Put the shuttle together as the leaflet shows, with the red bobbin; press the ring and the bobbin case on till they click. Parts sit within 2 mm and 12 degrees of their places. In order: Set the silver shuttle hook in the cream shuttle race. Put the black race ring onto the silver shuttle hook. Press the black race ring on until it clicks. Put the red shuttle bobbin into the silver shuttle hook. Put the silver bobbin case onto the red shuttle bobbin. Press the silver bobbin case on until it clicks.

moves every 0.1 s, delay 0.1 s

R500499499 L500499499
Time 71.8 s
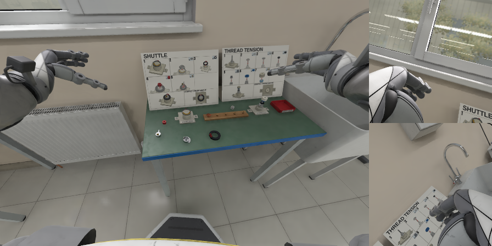C546 R574539343453535581586496551104t509490633i525612635m507613635r489613631e651555268 L430545345547547575563541434104t509510633i525388635m506387635r489387631e351525242

R500498499 L500498499
R500495499e500497500 L500495499e500495501
R500491499e500492500 L500491499e500491501
R500487499e500488500 L500487498e500486501
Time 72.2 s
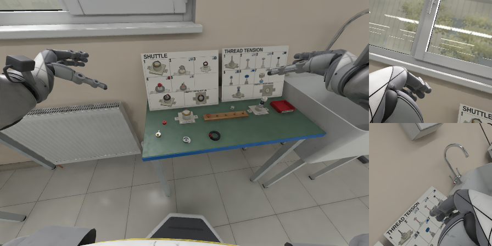C546 R574539343453535581586496551104t509490633i525612635m507613635r489613631e651556269 L430545345547547575563541434104t509510633i525388635m506387635r489387631e351526242

R500483498e500485500 L500483498e500483501
R500479498e500480500 L500479499e501479501
R500476499e500478501 L500476499e501479501
R500473499e499477502 L500473499e500479501
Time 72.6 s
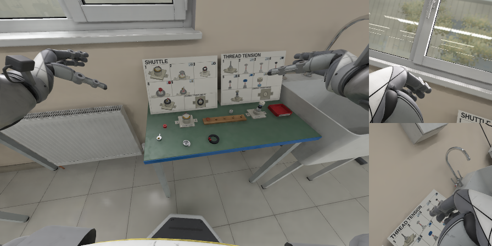C546 R574539343453535581586496551104t509490633i525612635m507613635r489613631e651555269 L430544345547547574563541434104t509510633i525388635m506387635r489387631e351525242

R500474499e500477501 L500474499e500478501
R500476499e500478501 L500476499e500477501
R500477499e500479501 L500477499e501477501
R500479499e500480500 L500478499e501478501
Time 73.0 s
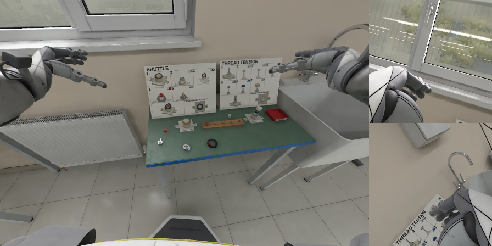C546 R574538343453535581586496551104t509490633i525612635m507613635r489613631e651554269 L430543345547547575563541434104t509510633i525388635m506387635r489387631e351525242

R500479498e500480500 L500479499e500479501
R500478498e500479500 L500478498e500479501
R500477499e500479500 L500477498e500477501
R500477499e500479500 L500477499e501477501
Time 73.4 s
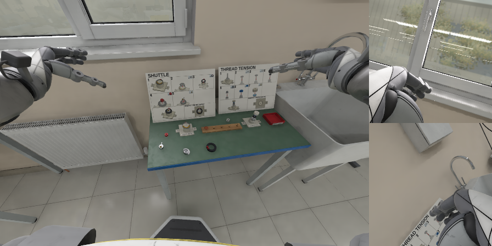C546 R574538343453535581586496551104t509490633i525612635m507613635r489613631e651554269 L430544345547547575563541434104t509510633i525388635m506387635r489387631e351525242

R500480499e500481500 L500480499e501479502
R500480499e500481500 L500480499e500479502
R500477499e500479501 L500476499e500477501
R500476498e500478501 L500476499e501477501
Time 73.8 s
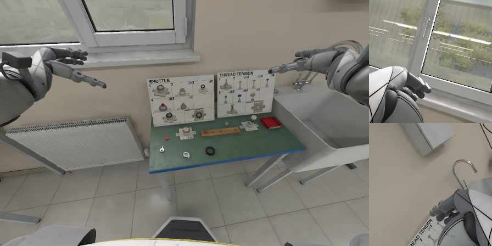C546 R574538343453535581586496551104t509490633i525612635m507613635r489613631e651554269 L430544345547547575563541434104t509510633i525388635m506387635r489387631e351525242

R500478498e500479500 L500478498e501479501
R500480498e500481500 L500480498e500479501
R500479499e500480500 L500478499e500478502
R500476499e500478501 L500477499e500477502
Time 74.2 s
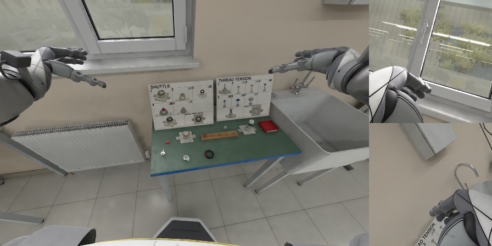C546 R574538343453535581586496551104t509490633i525612635m507613635r489613631e651554269 L430544345547547575563541434104t509510633i525388635m506387635r489387631e351525242

R500476499e500478501 L500476499e501476501
R500478498e500479500 L500478498e501477501
R500478498e500479500 L500478498e500478501
R500477499e500479500 L500477499e500477502
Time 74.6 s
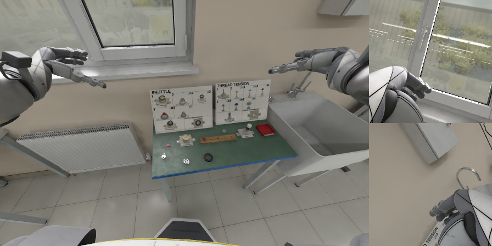C546 R574538343453535581586496551104t509490633i525612635m507613635r489613631e651554269 L430544345547547575563541434104t509510633i525388635m506387635r489387631e351525242

R500476499e500478501 L500477499e501476502
R500476499e500478501 L501476499e501477501
R500480499e500481500 L500479499e501480501
R500482498e500483500 L500481498e500481501
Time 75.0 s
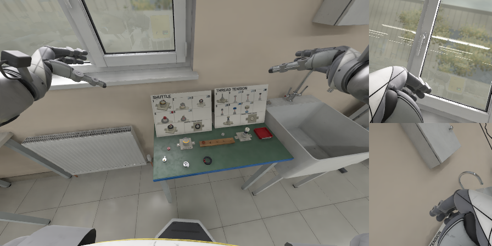C546 R574537343453535581586496551104t509490633i525612635m507613635r489613631e651554269 L430543345547547574563541434104t509510633i525388635m506387635r489387631e351525242

R500481498e500483500 L500481498e500480502
R500482498e500482499 L500483499e500478502
R500487499e501486499 L500487499e501481502
R501492499e500492499 L500491498e500488502
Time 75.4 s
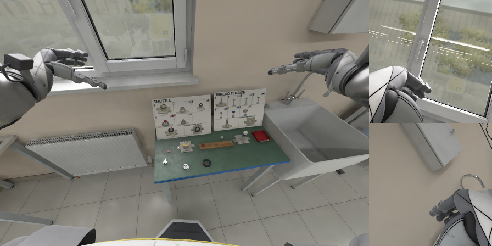C546 R574539343453535581586496551104t509490633i525612635m507613635r489613631e651555268 L430545345547547574563541434104t509510633i525388635m506387635r489387631e352525242

R501495499
hold
L500499499
hold
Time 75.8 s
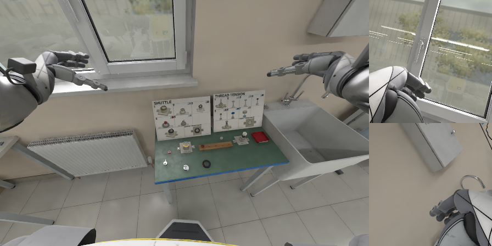C546 R574540343453535581586496551104t509490633i525612635m507613635r489613631e651556268 L430546345547547575563541434104t509510633i525388635m506387635r489387631e351525242

hold
hold
B499496506
B496488519
B493478535
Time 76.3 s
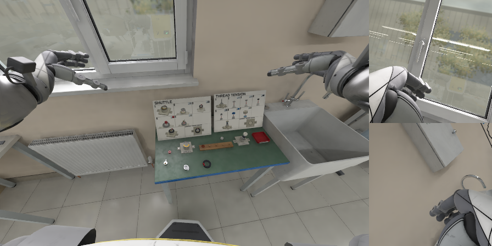C546 R574540343453535581586496551104t509490633i525612635m507613635r489613631e653556267 L430546345547547574563541434104t509510633i525388635m506387635r489387631e353525242

B491469549
B490461560
B489457566
B488455569
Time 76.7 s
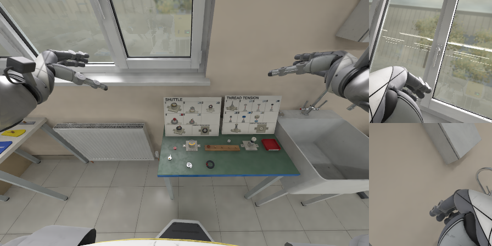C546 R574540343453535581586496551104t509490633i525612635m507613635r489613631e652556268 L430545345547547575563541434104t509510633i525388635m506387635r489387631e352525243

B489457567
B490462559
B492469548
B494479534
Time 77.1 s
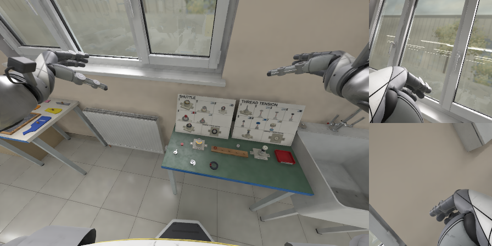C546 R574540344453535581586496551104t509490633i525612635m507613635r489613631e651556269 L430545345547547575563541434104t509510633i525388635m506387635r489387631e351525243

B497490517
hold
hold
hold
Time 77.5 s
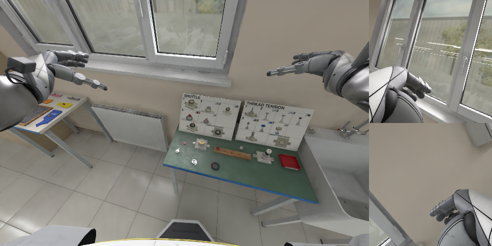C546 R574540344453535581586496551104t509490633i525612635m507613635r489613631e651556269 L430545345547547575563541434104t509510633i525388635m506387635r489387631e351525242

hold
hold
hold
hold
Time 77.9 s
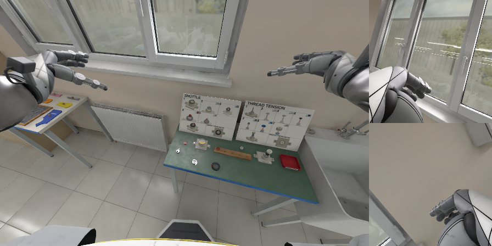C546 R574540343453535581586496551104t509490633i525612635m507613635r489613631e651556268 L430545345547547575563541434104t509510633i525388635m506387635r489387631e351525242

hold
hold
hold
Ri499500500m500497500
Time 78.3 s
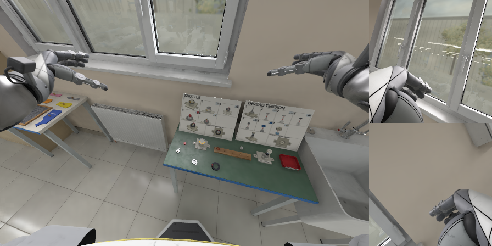C546 R574540343453535581586496551104t509490633i525612635m507613635r489613631e652556268 L430545345547547575563541434104t509510633i525388635m506387635r489387631e351525242

Ri497500500m499479497r499486501
Ri494500500m499449481r499458493
Ri493500499m500441454r500435464
Rm501459451r501449445
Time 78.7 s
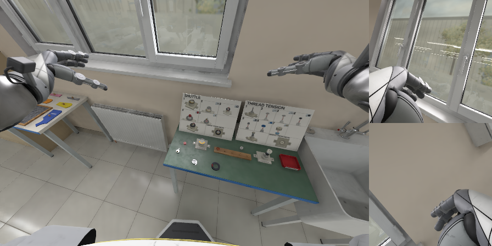C546 R574540343453535581586496551081t509490633i519612635m505562615r487568622e651556268 L430545345547547575563541434104t509510633i525388635m506387635r489387631e351525242

Rm501485466r502474453
hold
Rm500500496r501499493
Rr500501495
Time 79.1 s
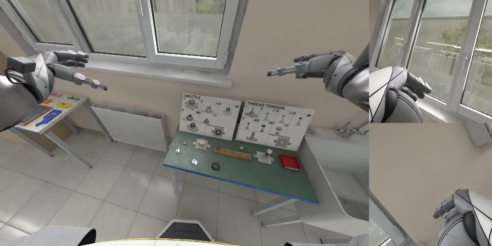C546 R574540343453535581586496551073t509490633i517612634m506547581r489542576e651556268 L430545345547547575563541434104t509510633i525388635m506387635r489387631e351525242

hold
hold
hold
hold
R496502499499498501500
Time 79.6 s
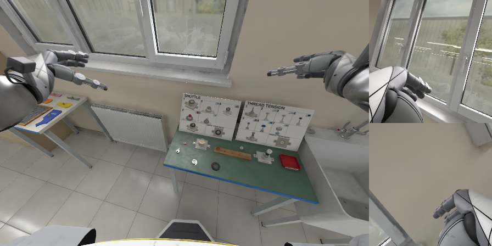C546 R574540343453535581586496551073t509490633i517612634m506547580r489544571e651556268 L430545345547547575563541434104t509510633i525388635m506387635r489387631e351525242

R489508499497495503500
R481515498495491505500e500510503
R472521496492486508500e498513503
R464525492489482512500e499519503
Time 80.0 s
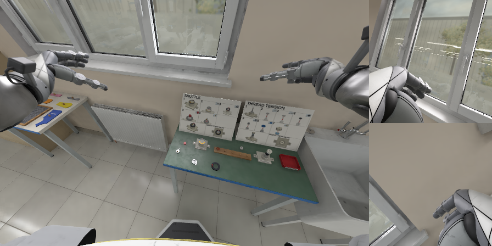C546 R565546343441537572578506562074t509490633i517612634m506547580r489544571e651560270 L430546345547547575563541434104t509510633i525388635m506387635r489387631e351525242

R456526487487478517500e497524503
R449524481486476522500e497528503
R446519475484474527500e494533503
R446510469482473533500e492538501
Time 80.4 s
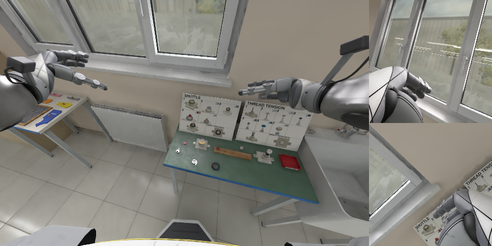C546 R543556334412526540547541578074t509490633i517612634m506547580r489544571e649571272 L430545345547547575563541434104t509510633i525388635m506387635r489387631e351525242

R450497466480474539500e491541499
R459483468478476544500e489545498
R473469475476479550500e486548495
R490458487474484556500e483552492
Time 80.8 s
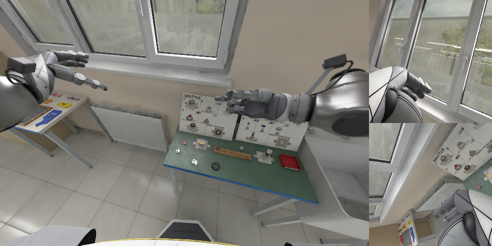C546 R526550321402481509492573568074t509490633i517612634m506547580r489544571e646583273 L430546345547547574563541434104t509510633i525388635m506387635r489387631e351525242

R509454503470488560500e478556491
R529458522465492563500e472560490
R545473543460496564500e465562490
R556499561454500564500e459563488
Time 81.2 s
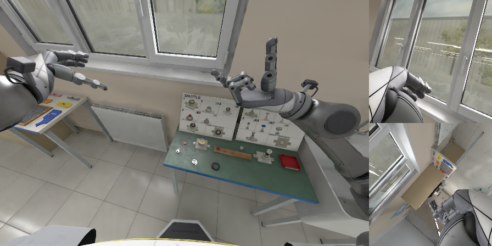C546 R537528330458415531416549523074t509490633i517612634m506547580r489544571e635609268 L430545345547547575563541434104t509510633i525388635m506387635r489387631e351525242

R557533572450503561500e455561486
R550568574447504556500e453555483
R534602568443505550500e452549481
R514623552441504544500e452543480
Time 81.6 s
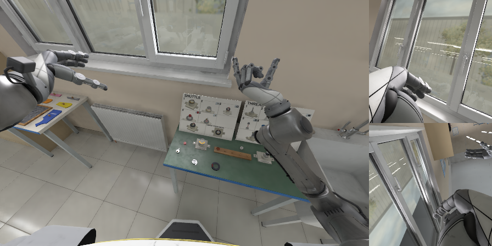C546 R560555363520456587402484515074t509490633i517612634m506547580r489544571e617631261 L430545345547547575563541434104t509510633i525388635m506387635r489387631e351525242

R492636531441502538500e453536480
R471636507443499531500e455530481
R456627486446496525500e458525482
R446612470450493521500e461519484
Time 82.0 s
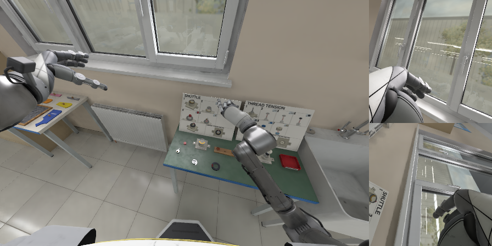C546 R550616370520545587416462539074t509490633i517612634m506547580r489544571e598645251 L430545345547547575563541434104t509510633i525388635m506387635r489387631e352525242

R444590459455491517500e466514487
R446571454461490513500e470511489
R451554454467490511500e475508491
R460538458474491508500e480506494
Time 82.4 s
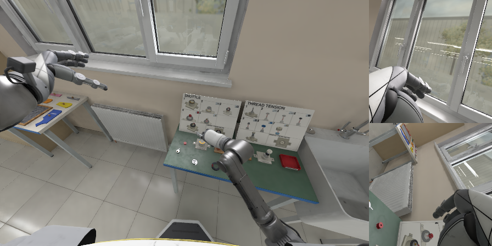C546 R529649352499584554417469547074t509490633i517612634m506547580r489544571e586650246 L430546345547547575563541434104t509510633i525388635m506387635r489387631e352525242

R470525466480492506500e485504496
R480514476487494504500e490502499
R490506487493497502500
hold
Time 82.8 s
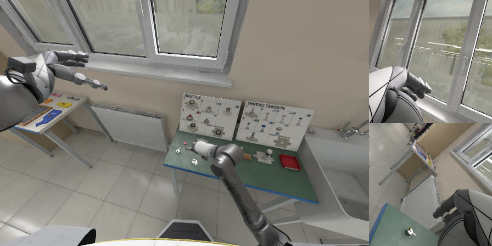C546 R516659338488595530415475546074t509490633i517612634m506547580r489544571e579652243 L430546345547547575563541434104t509510633i525388635m506387635r489387631e352525243

R501499499
hold
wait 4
R502499498
hold
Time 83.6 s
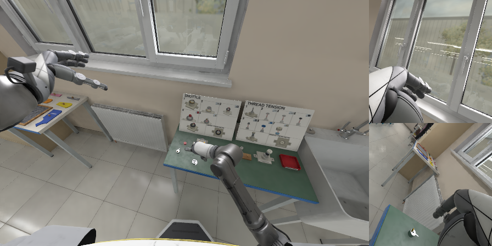C546 R516659338488595529415475546074t509490633i517612634m506547580r489544571e579652243 L430546345547547575563541434104t509510633i525388635m506387635r489387631e352525243

R501499499
hold
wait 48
Rt500502501i499498501
R497502497t501506501i500491502
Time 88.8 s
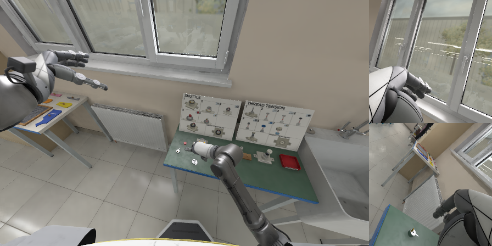C546 R516659338488595529415475546073t509490633i517612634m506547580r489544571e579652243 L430546345547547575563541434104t509510633i525388635m506387635r489387631e352525243

R493507496500500499500t502509501i500487502
R494519500500500496500t502510500i500486500e505499503
R496532505500501494500t501507500i500490499e509498507
R500541509500501492500i500491500e501499506
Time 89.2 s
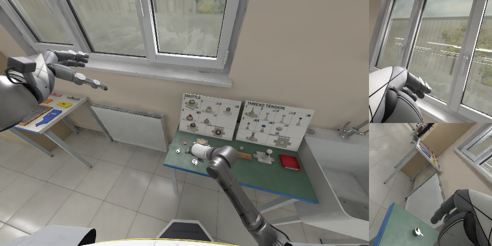C546 R513667338493596529414480546053t511502635i516596635m506547580r489544571e580652244 L430545345547547575563541434104t509510633i525388635m506387635r489387631e352525243

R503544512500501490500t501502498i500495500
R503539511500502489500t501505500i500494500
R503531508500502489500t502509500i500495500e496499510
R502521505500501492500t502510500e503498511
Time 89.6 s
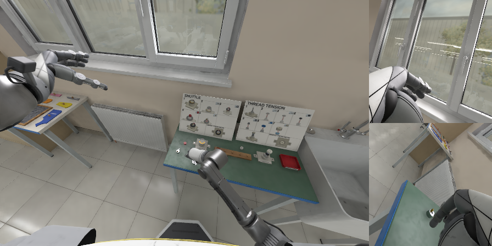C546 R515684343509596528413494548045t511507634i516588635m506547580r489544571e578652246 L430546345547547575563541434104t509510633i525388635m506387635r489387631e352525242

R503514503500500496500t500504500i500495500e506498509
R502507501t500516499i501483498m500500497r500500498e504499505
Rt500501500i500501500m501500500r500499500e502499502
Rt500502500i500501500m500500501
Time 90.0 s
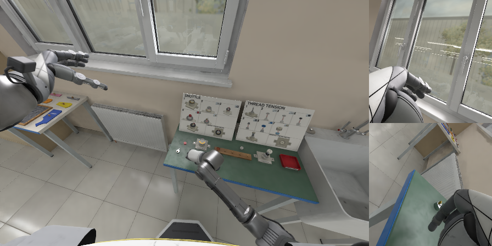C546 R515688344512595528412497548027t513519634i517577635m507547579r489544570e579651249 L430545345547547575563541434104t509510633i525388635m506387635r489387631e352525242

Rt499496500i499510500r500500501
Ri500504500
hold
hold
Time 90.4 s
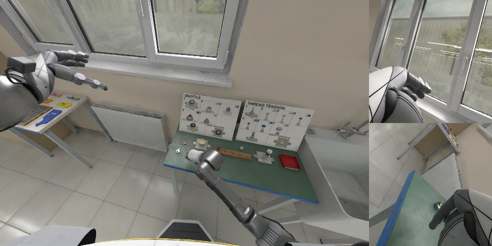C546 R515688344512595528412497548035t513515634i517586635m506547581r489543571e580651249 L430546345547547575563541434104t509510633i525388635m506387635r489387631e352525243

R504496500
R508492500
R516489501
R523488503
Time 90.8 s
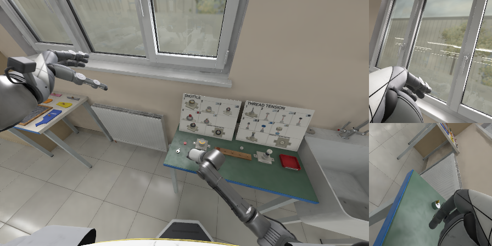C546 R519686345512595528412497548035t513515634i517587635m506547581r489543571e583650249 L430546345547547575563541434104t509510633i525388635m506387635r489387631e352525243

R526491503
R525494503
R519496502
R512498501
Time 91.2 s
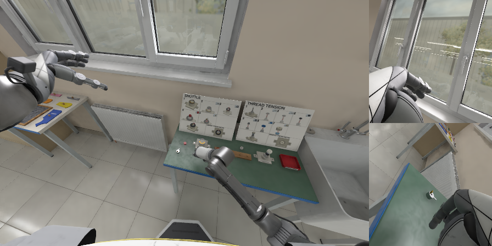C546 R528683346512595528412497548035t513515634i517587635m506547581r489543571e590648249 L430545345547547575563541434104t509510633i525388635m506387635r489387631e352525242

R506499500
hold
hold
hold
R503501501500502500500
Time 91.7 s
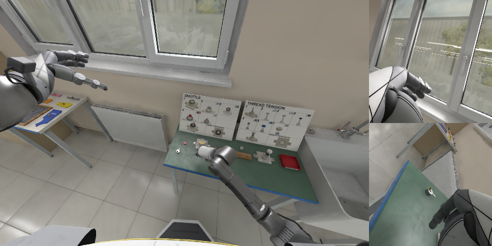C546 R530683346512595528412497548035t513515634i517587635m506547581r489543571e591648250 L430546345547547575563541434104t509510633i525388635m506387635r489387631e352525242

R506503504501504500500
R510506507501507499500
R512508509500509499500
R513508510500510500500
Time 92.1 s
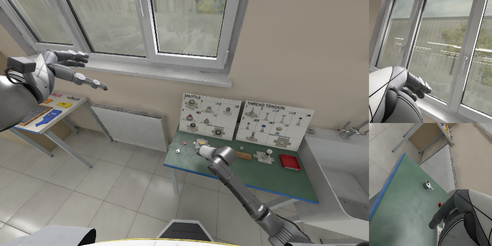C546 R533685350515595527417498556035t513515634i517587635m506547581r489543571e589649249 L430545345547547575563541434104t509510633i525388635m506387635r489387631e352525242

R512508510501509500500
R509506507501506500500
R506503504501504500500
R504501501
